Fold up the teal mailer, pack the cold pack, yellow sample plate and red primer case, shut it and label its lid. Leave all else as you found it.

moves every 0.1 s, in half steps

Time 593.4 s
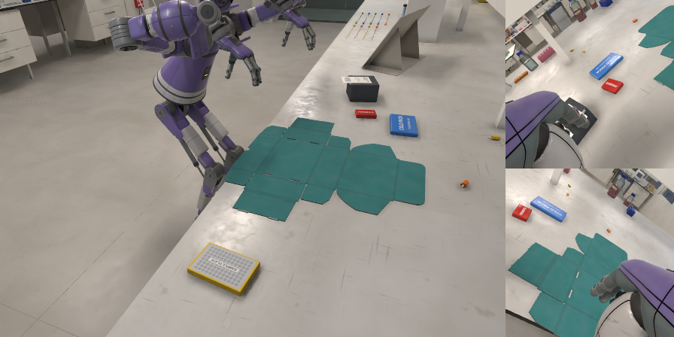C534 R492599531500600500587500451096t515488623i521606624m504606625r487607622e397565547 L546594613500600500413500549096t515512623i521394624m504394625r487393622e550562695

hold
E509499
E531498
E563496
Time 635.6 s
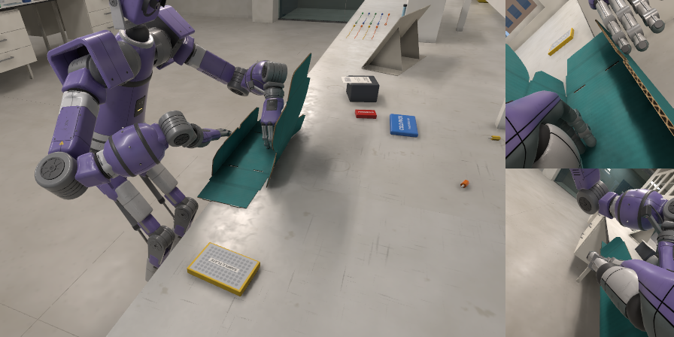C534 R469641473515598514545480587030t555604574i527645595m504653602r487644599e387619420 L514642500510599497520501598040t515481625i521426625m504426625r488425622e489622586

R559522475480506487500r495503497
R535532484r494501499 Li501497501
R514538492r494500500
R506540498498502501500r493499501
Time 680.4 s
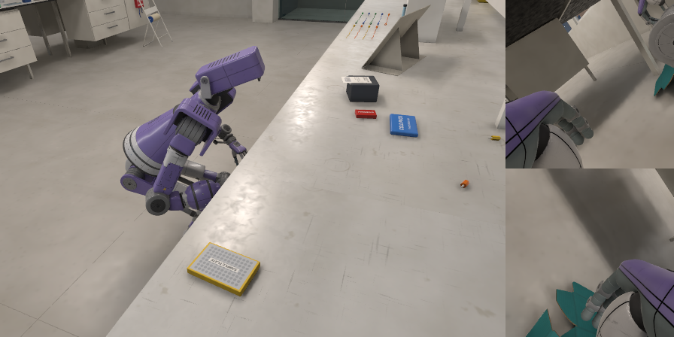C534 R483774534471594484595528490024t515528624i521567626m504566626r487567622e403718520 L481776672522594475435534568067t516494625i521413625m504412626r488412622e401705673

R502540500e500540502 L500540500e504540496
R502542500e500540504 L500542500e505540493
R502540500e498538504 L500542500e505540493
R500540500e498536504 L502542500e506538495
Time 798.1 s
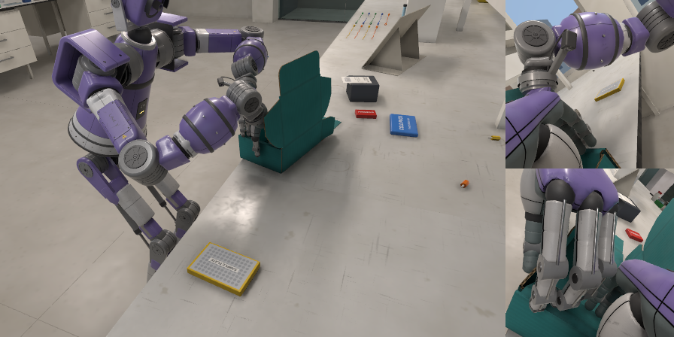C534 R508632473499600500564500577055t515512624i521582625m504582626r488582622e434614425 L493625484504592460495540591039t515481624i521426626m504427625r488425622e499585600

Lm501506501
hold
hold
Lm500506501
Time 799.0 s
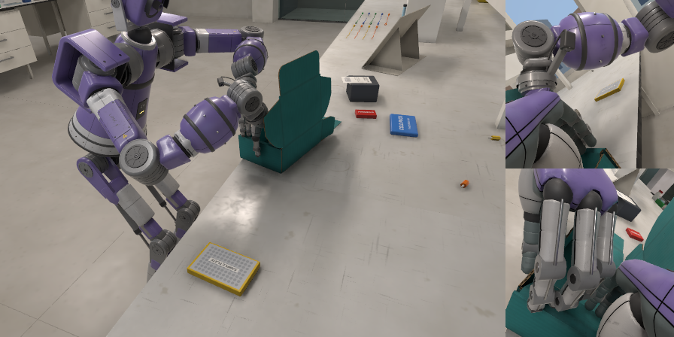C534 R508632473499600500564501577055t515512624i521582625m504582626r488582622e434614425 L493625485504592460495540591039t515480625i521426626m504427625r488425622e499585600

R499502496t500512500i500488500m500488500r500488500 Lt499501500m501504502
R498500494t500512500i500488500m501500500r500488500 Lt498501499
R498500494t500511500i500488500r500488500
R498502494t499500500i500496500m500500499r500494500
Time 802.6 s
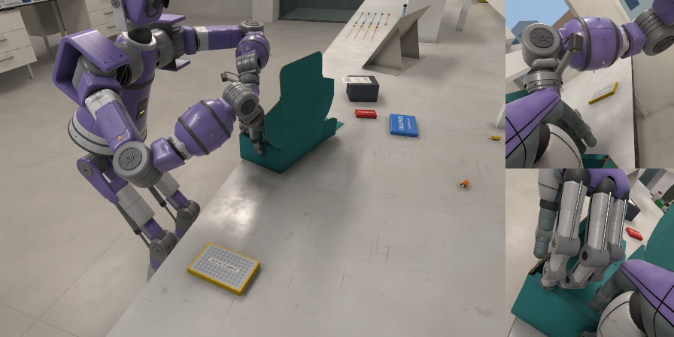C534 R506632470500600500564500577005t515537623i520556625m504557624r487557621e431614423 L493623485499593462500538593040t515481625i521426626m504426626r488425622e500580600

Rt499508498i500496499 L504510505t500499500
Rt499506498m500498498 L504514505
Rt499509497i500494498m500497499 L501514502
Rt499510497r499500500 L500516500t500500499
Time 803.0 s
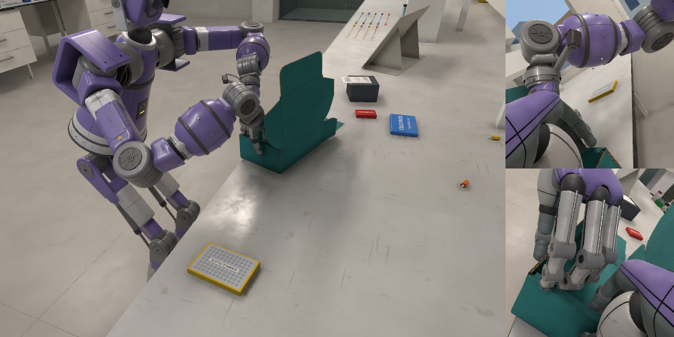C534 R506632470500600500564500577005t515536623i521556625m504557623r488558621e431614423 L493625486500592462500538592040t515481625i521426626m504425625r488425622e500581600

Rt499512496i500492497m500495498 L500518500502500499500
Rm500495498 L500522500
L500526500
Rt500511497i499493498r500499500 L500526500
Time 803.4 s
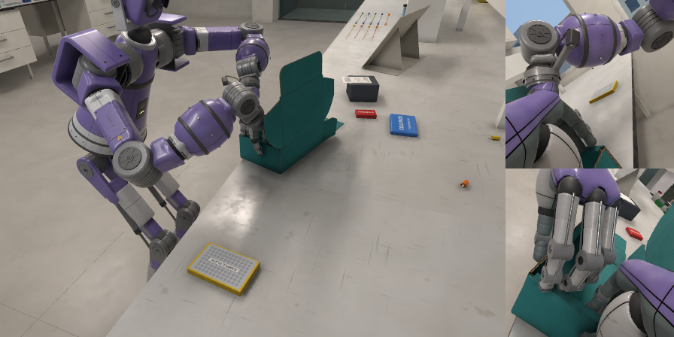C534 R506633470500600500564500577005t515536623i521556625m504557623r487558621e431614423 L493625486501592460501540592041t515481624i521426626m504424624r488425622e499582601

hold
L499524498m500502502
Rt500508497 Le504498494
Rt499506498i500496499m500497499 Lm500503503
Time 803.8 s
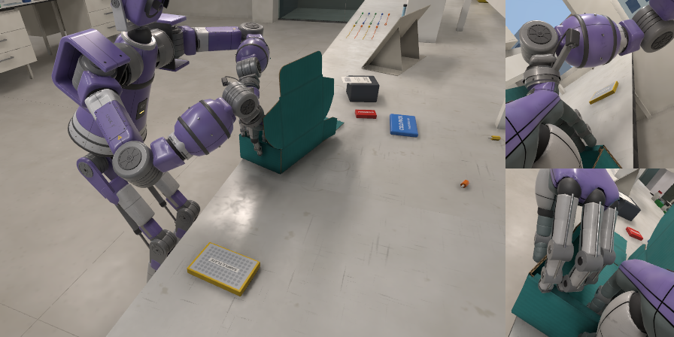C534 R506632470500600500564500577005t515536624i520556625m504557624r487558621e431614423 L493625486501592460501540592041t515481624i521426626m504424624r488425622e499582601

Rt499505499i500497499 Lt500497500i500503500m500499502r500505500
Rt499504499m500498500 Lt500493499i500505499m500500501
Rt500504499
Rt501508497i500496498 L500518500t500494499m500501501
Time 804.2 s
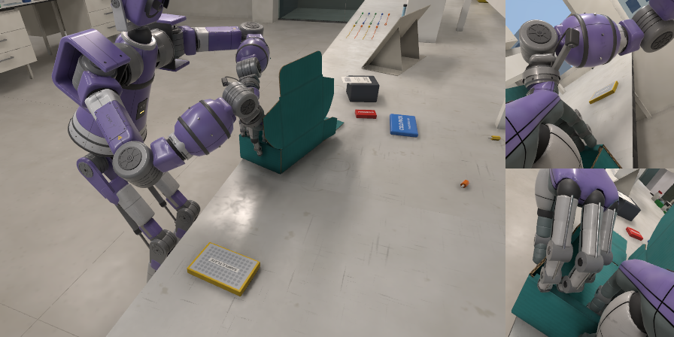C534 R506632470500600500564500577006t515535624i520556625m504557624r487557621e431614423 L493626486501592460500540592036t516476624i521427625m504424623r488430622e499582601

Rt502521492i500488495m500494497r501498499 L498498501
Rt504534483i499480491m501490495r501496498 L498476501t500497500
Rt505537480i499478489m501489494r501495498 L500456504t499500500r500501500
Rt505537479i497477489m501488494 L504448509t499507501i500496501m500501501r500495500
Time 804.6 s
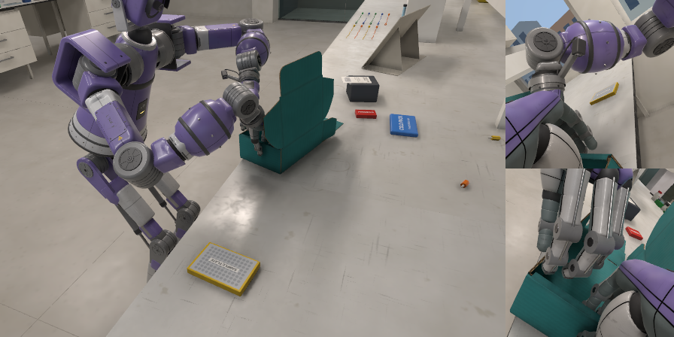C534 R506633470500600500564500577003t516537623i524555625m505556624r488557621e431614423 L493619487500593463500537593032t515474623i521431625m504425625r488430622e499578601

R494500496500496500500m500488494r500496499 L511460517510504498500
R493500494500492500500 L515476518515506499500
Ri498476488
hold
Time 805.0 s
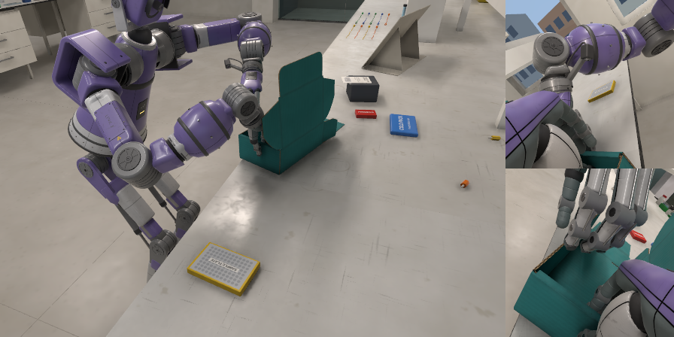C534 R505633469500600500561500579003t515538623i521556625m505556624r488556621e431614422 L495615490500595469503531595040t515481624i521426626m504425626r488425622e499573602

hold
R501500504500502500500 L493506494494498500500
R501500504499504498500 L489510489490496502500
R498500501499500498500 L498500501498500501500
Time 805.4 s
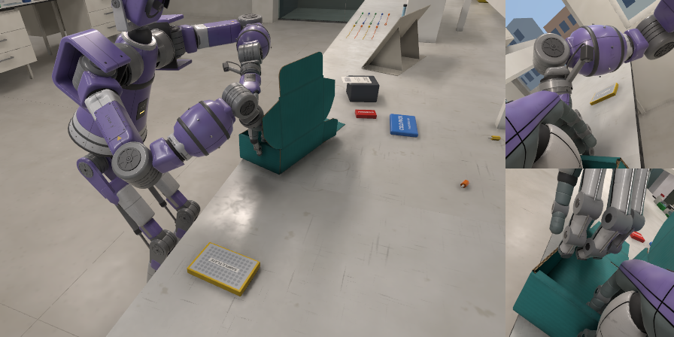C534 R505633469500600500562500578003t515538623i522556625m505556624r488556621e431614422 L494616488499594465501535594040t515481624i521426626m504425626r488425622e499574602

R493500494500494500500m500487493r500496498 L512488515510506498500
R488500490498486501500 L522486524516510498500
R483500485498482501500 L523488527519510499500
R483498483500480500500 L524490529519510499500
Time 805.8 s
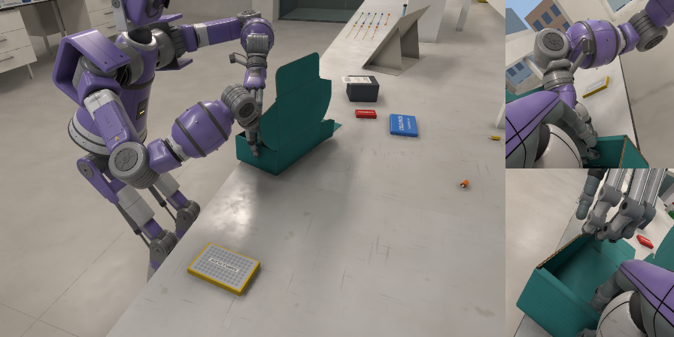C534 R503632467500600500554500584003t516538623i521556625m505555624r487554620e429613421 L499613494499597476508524597040t515481624i521426626m504425626r488425622e498571603

R483498483501480502500 L526490529519510499500e499482498
R483500483501482502500t503536480i498475487r501499500 L526488529519510499500
R483500483500482500500 L523490527518508497500
R483500483500480500500 L519492523515506499500
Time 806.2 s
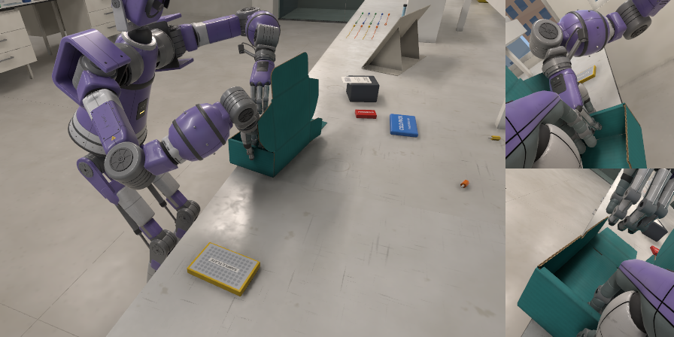C534 R499632463500600500542500591003t516538623i521556625m504555624r488554620e428613420 L504611501499599489515511598040t515481624i521426626m504425626r488425622e498568602

R483498485498480501500 L515494516511506500500
R490498491498488501500 L507498508506504500500
L501500504
hold
hold
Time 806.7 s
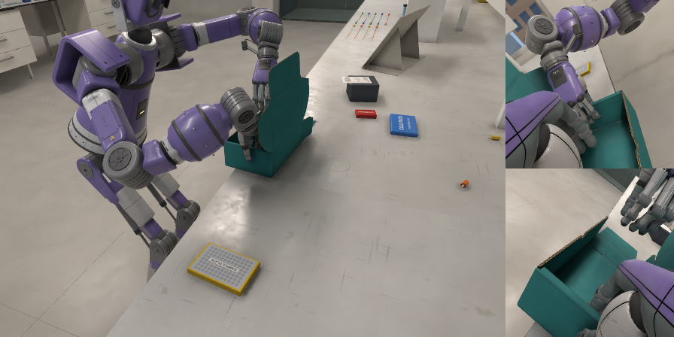C534 R497632461500600500535500594003t516538623i521556625m504555624r488554620e427612419 L505611502499600493517507598040t515481624i521426626m504425626r488425622e498568602

hold
hold
R498500501
Rm500487492
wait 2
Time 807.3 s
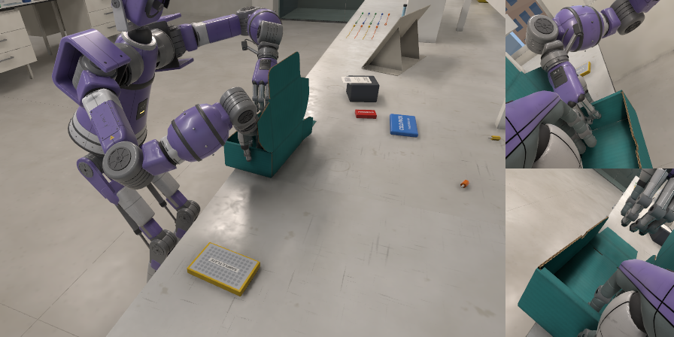C534 R497632462499600500535500594003t515538623i521556625m501554623r488554620e427612419 L505611502499600493517507598040t515481624i521426626m504425626r488425622e498568602

R500502500500494500500
R500502500500488500500
R500500500500488500500
R500500500500488500500
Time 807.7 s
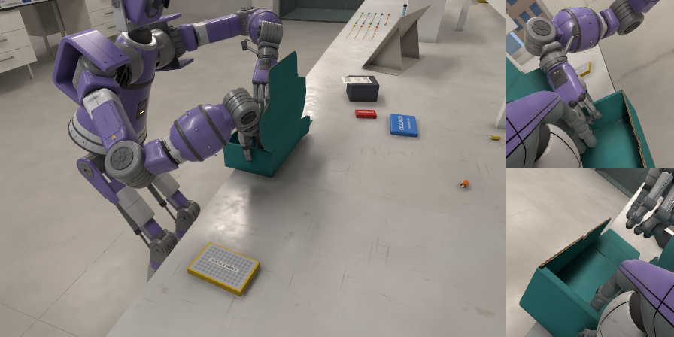C534 R497632461499600500528500596002t515538623i520557625m501554623r488553620e428612420 L505611502499600493517507598040t515481624i521426626m504425626r488425622e498568602

R500500500500486500500
R500500500500488500500t503536480m504487492r500500501
hold
R500500500
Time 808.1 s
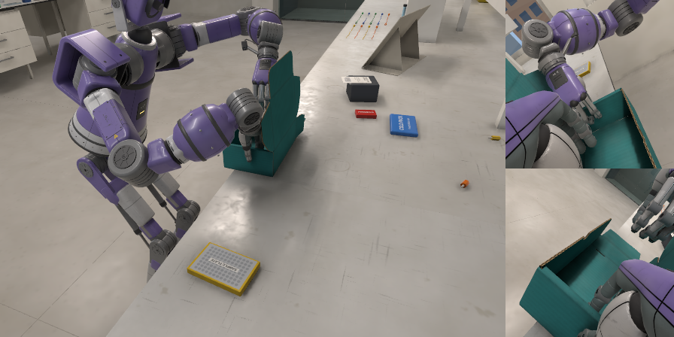C534 R497632462499600500522500598002t515538623i520556625m501554623r488554621e430611420 L505611502499600493517507598040t515481624i521426626m504425626r488425622e498568602

hold
Rm504486492r500498500
L504506499
R500500500500498500500 L516540492502500495500
L530578484505502490500
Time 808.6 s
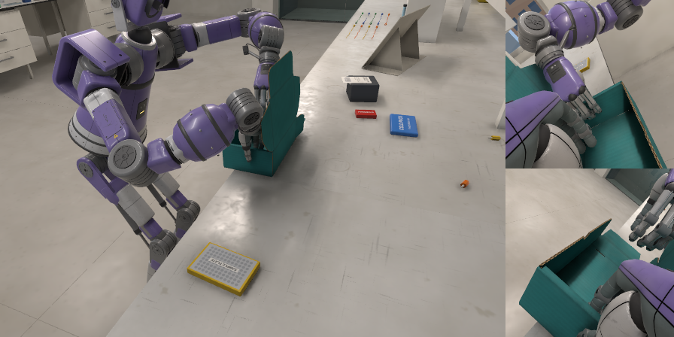C534 R497632462499600500521500598003t516538623i521556625m504554623r488553621e430611420 L507616501501600494517506598040t515481624i521426626m504425626r488425622e499569601

Rt501536481m501487492r500497499 L538596481504504488500e515532471
L538600481504504488500e513532472
L531592486503504490500e511532472
Rt502536480m504486491 L524578489501502491500
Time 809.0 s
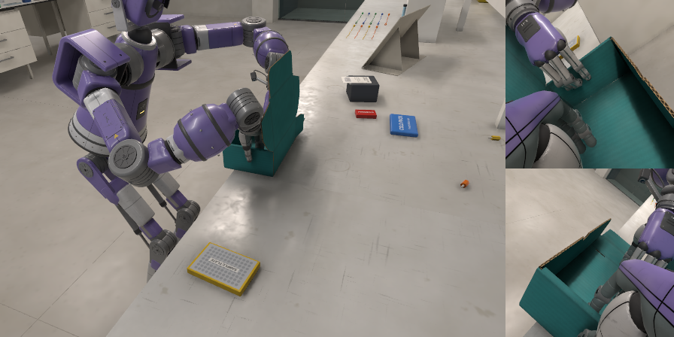C534 R497632462499600500521500598003t515537623i520556625m501554623r487552621e430611421 L515637498508600497521502598040t515481624i521426626m504425626r488425622e502576594

L512566493
L503548497501500497500
Ri499475487m500488493 L501526502
L501524504t500499500
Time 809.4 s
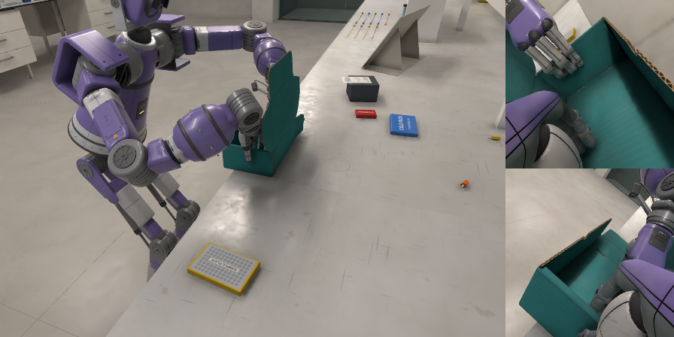C534 R497632462499600500521500598003t515537623i520556625m505554623r487552621e430611421 L516642497510599496521501598041t515482624i521427625m504425626r488425622e502580592

Li500498500
Lt500498500
Rt500528487i499481491m500490495
Rt500510497i500493498m500497499r500499500
Rt500499500i499500500m500501500r500501500 Lt500497501i500498501
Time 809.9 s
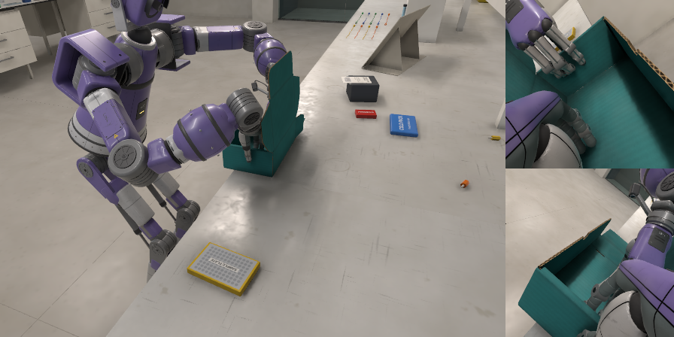C534 R497632462500600500521500598004t516536624i524557626m504554623r487552621e430611421 L516642497510599497521501598041t515482624i521426625m504425626r488425622e503580592

Ri496501500r500502500
Rt500499500i499502500m501502500r500503500
Rt500499500i499502500m501502500r500503500
Rt500495499i499506499m500507500r500507500
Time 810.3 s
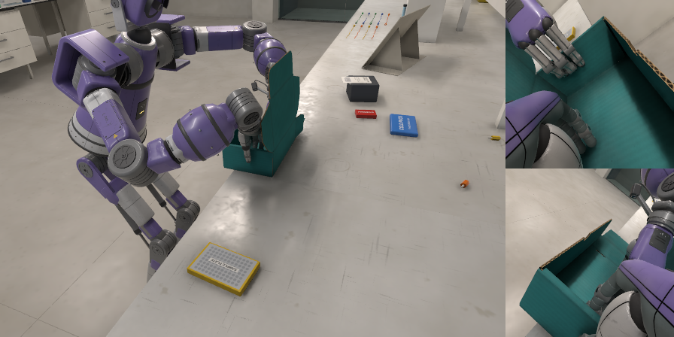C534 R497632462499600500521500598009t515534624i521559626m505557623r487555621e430611420 L516642497510599497520501598040t515481625i521426625m504425626r488425622e503580592

Rt500489499i499511499m500513501r500514500 Li500498501
Rt500491500i500509500r500513500 Lt501497500i500497501
Rt500494501m500507502r500509500
Rr500504500
